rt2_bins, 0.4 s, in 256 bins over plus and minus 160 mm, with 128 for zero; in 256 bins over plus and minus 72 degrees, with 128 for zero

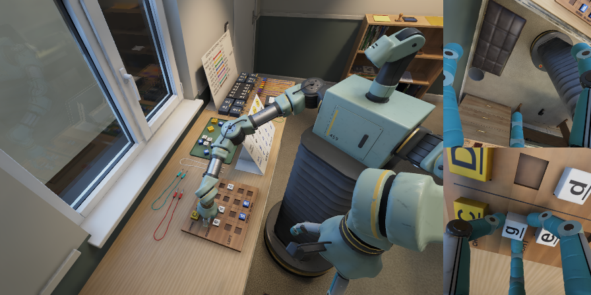R 613 -239 845, 8 -4 -100, -30 95 -6, 32, tips 0 -25 146, 21 12 147, -21 12 146. L 560 210 1352, 0 0 -100, 0 -100 0, 142, tips 0 82 147, 71 -41 147, -71 -41 147. Base. Camera 776 196 1820, -37 -58 -73, -81 59 -6

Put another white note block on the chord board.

0 128 128 126 128 128 128 198 128 124 129 134 131 130 122 130 130 128 128 128 128 128 128 0 128 128 128 128 128 128 128 128 128 128 128 128
